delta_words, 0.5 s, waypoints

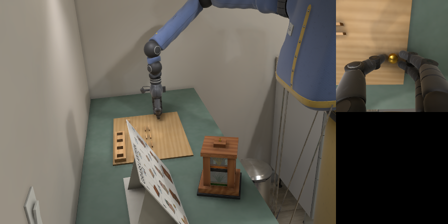R -104 819 1794, 0 100 1, -7 -1 100, 34, tips 0 -29 177, 15 28 178, -15 27 178. Base. Camera 850, -2 41 91, 100 6 0

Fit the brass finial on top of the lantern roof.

R right 0 tipaway 0 close 11t500505500i500495500m500495500 B500500500
